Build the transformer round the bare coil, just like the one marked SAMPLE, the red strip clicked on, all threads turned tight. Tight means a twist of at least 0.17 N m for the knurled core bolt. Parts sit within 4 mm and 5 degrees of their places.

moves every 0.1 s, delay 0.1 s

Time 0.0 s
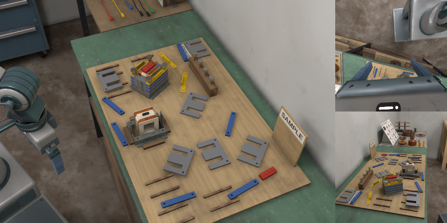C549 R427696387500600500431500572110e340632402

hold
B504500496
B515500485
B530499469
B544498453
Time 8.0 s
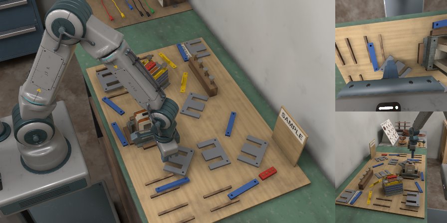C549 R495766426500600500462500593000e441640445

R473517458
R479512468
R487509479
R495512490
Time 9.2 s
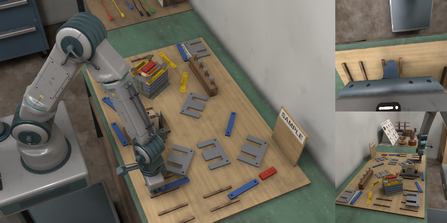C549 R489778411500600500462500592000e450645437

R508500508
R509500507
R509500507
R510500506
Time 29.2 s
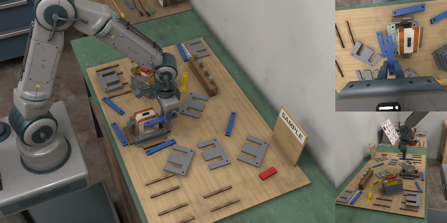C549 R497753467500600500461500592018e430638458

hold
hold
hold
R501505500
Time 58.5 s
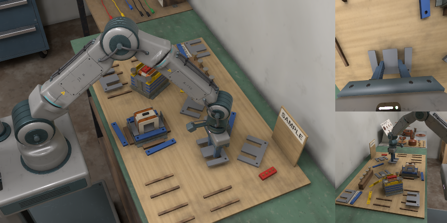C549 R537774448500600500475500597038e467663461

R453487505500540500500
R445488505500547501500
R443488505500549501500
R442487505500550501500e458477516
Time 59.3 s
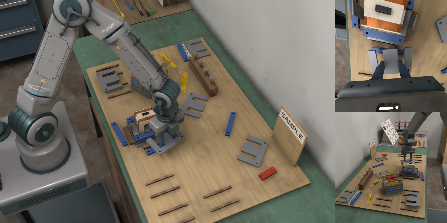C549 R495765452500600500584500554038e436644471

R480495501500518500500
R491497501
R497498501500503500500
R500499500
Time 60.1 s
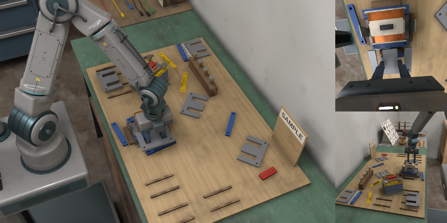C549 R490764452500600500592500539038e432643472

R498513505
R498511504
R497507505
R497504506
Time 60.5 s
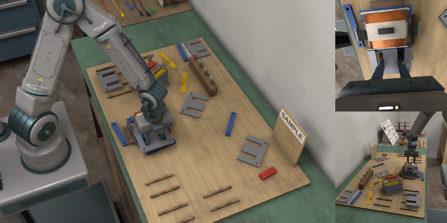C549 R489770454499600501592500539038e435645473

R497501507
R496500509
R495499512
R494500514499500500500
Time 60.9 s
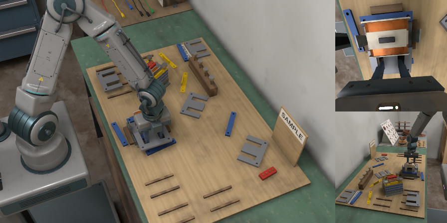C549 R488770458499600501592500539038e433645475

R494500514
R495500511
R497499507
R498499504
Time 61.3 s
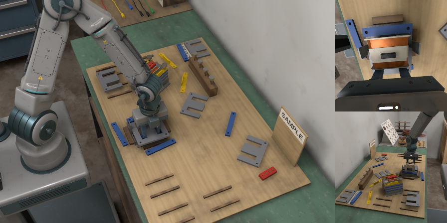C549 R486771463499600500592501539038e431645477

hold
hold
hold
R500501500500500500510
R500501500500500500508
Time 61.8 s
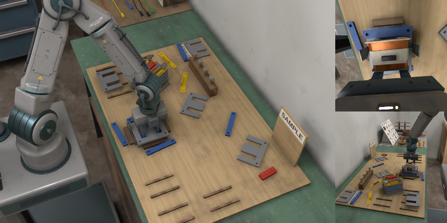C549 R485771463499600500592500539038e431644477

hold
hold
R500498499
R500492499
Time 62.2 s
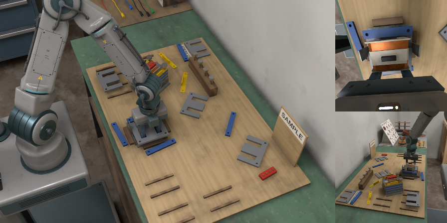C549 R485771463499600500592500539046e431644477

R501486497
R506487486
R511493474
R513499471
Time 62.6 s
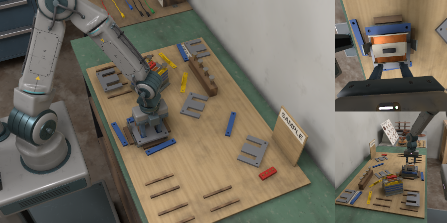C549 R488766458500600500592500539046e430643474

R510503477
R505510487
R502515495
R500514500
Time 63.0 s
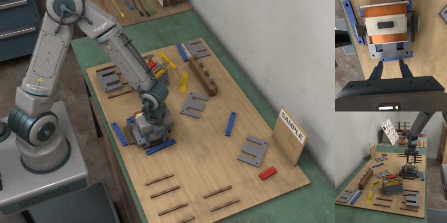C549 R490770452499600500592501539046e436645472

R498509503
R496505508
R494502513500500499500e493500509
R494500515e491500510
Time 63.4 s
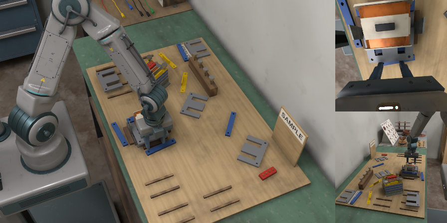C549 R489772454500600500592500539046e437646474

R494499514e491499507
R495500511e493499504
R496500508e495499502
R498500506e497500501
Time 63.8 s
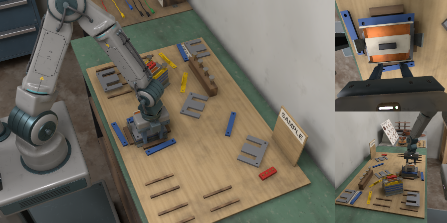C549 R487772459500600500592500539046e434646477

R499500503e499500501
hold
hold
hold
R501494497
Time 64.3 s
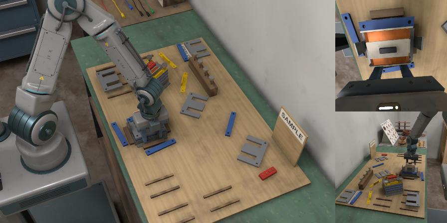C549 R487772460500600500592500539046e433646477

R503488494500499500479
R505484494500493500500
R507486498500485500500
R511491501500470500500
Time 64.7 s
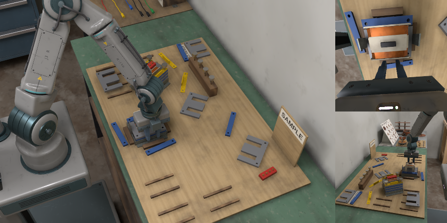C549 R488768458500600500589500545025e431643474

R515496502500458500500
R518499501500450500500
R518500502500448500500
R518500502500447500500
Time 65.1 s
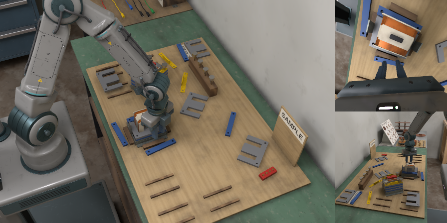C549 R494766459500600500549500587025e436643468

R519500502500447500500
R518500501500449500500
R516501501500453499500
R512503501500463499500
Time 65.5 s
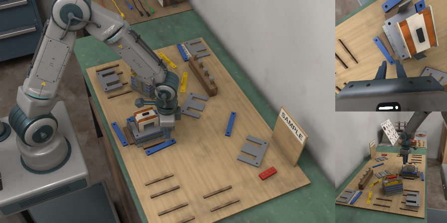C549 R501766459500600500479500598025e441644463

R509504501500475500500
R504503501500488500500
hold
hold
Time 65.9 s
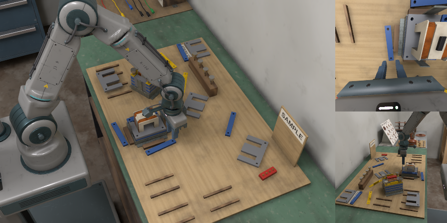C549 R504768460500600500450500587025e444645462

hold
hold
R501509500e506505505
R501517500e512509507
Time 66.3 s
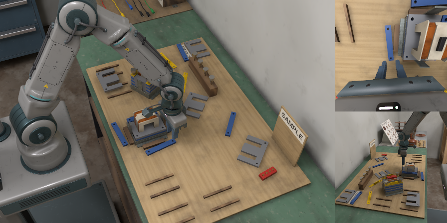C549 R504768460501600500451500587025e444645462

R501523500
R500521499
R500517499
R500513500
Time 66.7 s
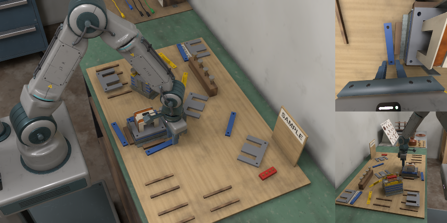C549 R505777459500600500450500587025e450649464

R500508500
R500505500
hold
hold
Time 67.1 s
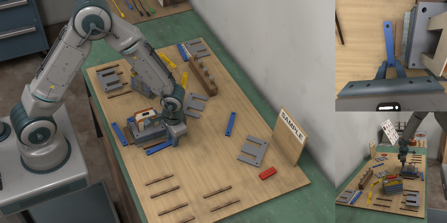C549 R505779459500600500451500587025e451650464

R500500500500500500475
hold
hold
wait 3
R504500501
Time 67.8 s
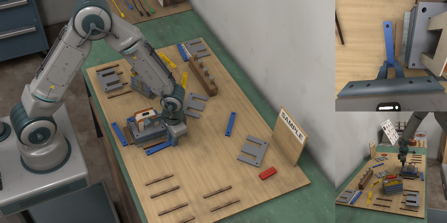C549 R505779459500600500451500587018e451650464

R509500503
R514500504
R517500505
R514500504
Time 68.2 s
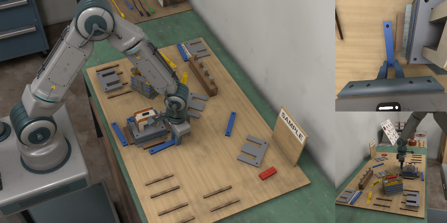C549 R510779461500600500450500587018e454652465

R510500502500500500510
R505501501500500500508
hold
hold
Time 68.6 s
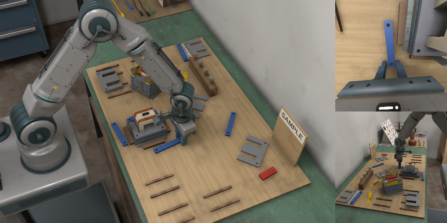C549 R512779461500600500450500587026e455653466

hold
R499500500
R498500499
R492500496
R486501492
R484501491
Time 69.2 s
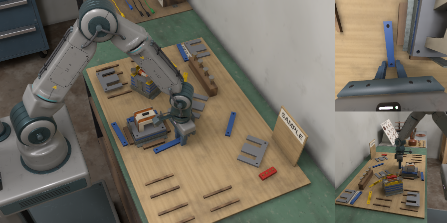C549 R510779461500600500451500587026e454652465

R487501492
R491501495
hold
hold
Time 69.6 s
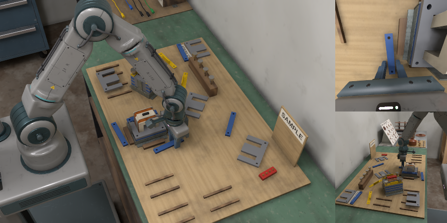C549 R506779458500600500451500587026e452650463

hold
R500501499500500500474
hold
hold
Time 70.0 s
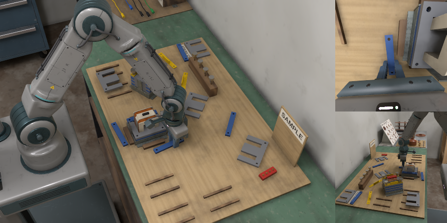C549 R506779458500600500451500587018e452650463

R501501500
R501496500
R501487500
R497472504500501500500
R491456510500503500500
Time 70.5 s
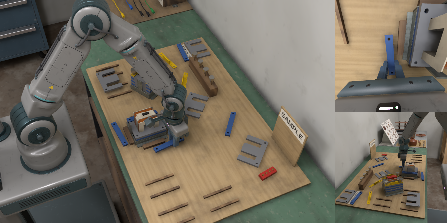C549 R505774458500600500451500587018e448648463

R487448516500505500500
R484448518500506500500
R484461518500506501500
R486480515500505501500
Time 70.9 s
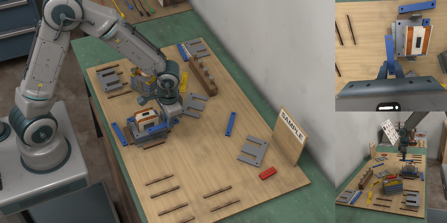C549 R499755465501600500458500591018e432639460

R491494511500504501500
hold
hold
R500500500
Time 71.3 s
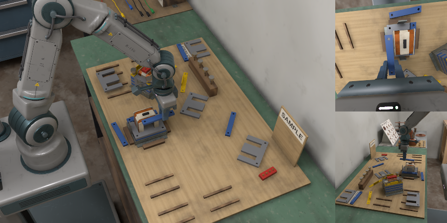C549 R497753468500600500461500592018e430638460

hold
hold
R500505499498500505500e509507511
R499510499496500510500
R500516500496500509500
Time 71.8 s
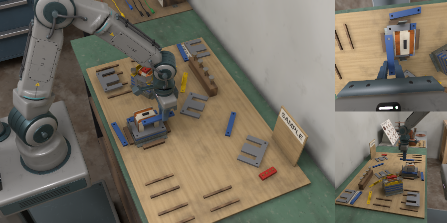C549 R497755468493600497461500592018e433640464

R500519500
R499522499
R499523500
R500520501
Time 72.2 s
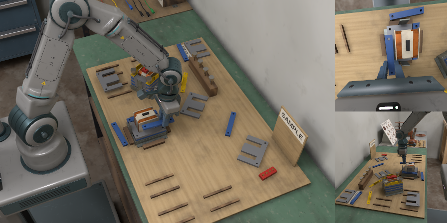C549 R497764468490599496461500592018e439644468

R500515501
R499509500
R499506500500500500510
R500503500500500500505
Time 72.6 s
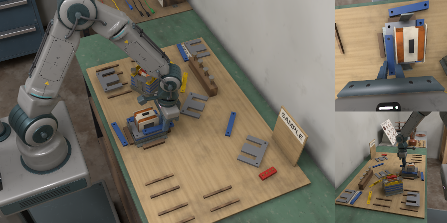C549 R496769468490599496461500592019e442646469

hold
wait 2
R500499501
R502499501
R508499504
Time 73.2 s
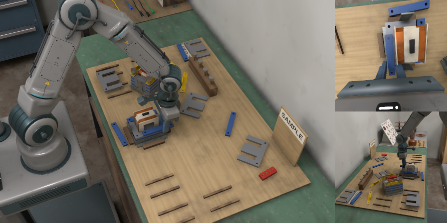C549 R497769468490599496461500592023e442646469

R514500506
R516500507
R514501505
R508500503
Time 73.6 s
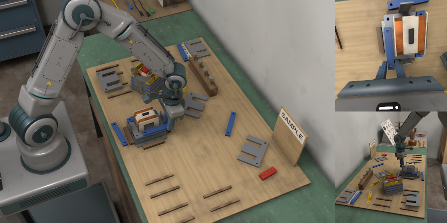C549 R502769470490599496461500592023e445649471

hold
hold
hold
hold
R500500500500500500477
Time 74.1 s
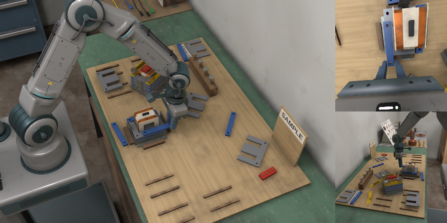C549 R503769471490599496461500592023e445649471

hold
hold
hold
R498500499
R494500497
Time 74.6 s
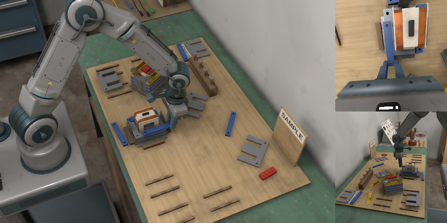C549 R503769471490599496461500592018e445649471

R490500495
R487500494
R487500495
R489500496
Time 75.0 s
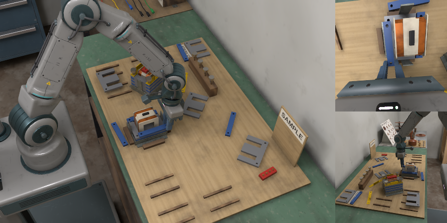C549 R498769469490599496461500592018e443647469

R493500497
hold
hold
R500500500
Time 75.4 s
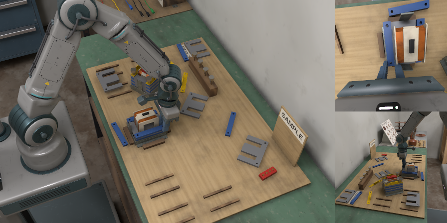C549 R497769468490599496461500592018e442646469

hold
R500500500500500500510
R500500500500500500505
R500498500
R500490500
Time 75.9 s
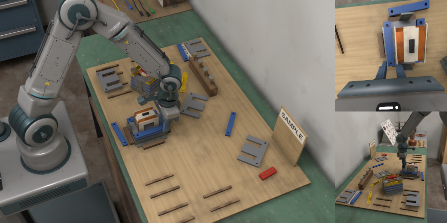C549 R497769468490599496461500592023e442646469

R500479501
R501467506501496500500
R504462513501490499500
R510472529503477497500
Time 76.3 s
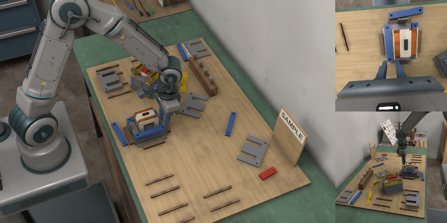C549 R497757470491600496456500590023e435642465

R514486547504464496524
R519496561504454495500e506507515
R520499567504449494500e509511519
R521500569504447493500
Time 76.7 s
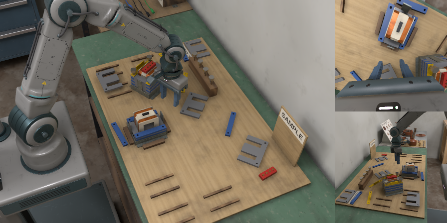C549 R504753493499600499413500550047e436644470

R521501569503447492500
R522501570501447491500
R521501570500447491500
R521501570498447490500
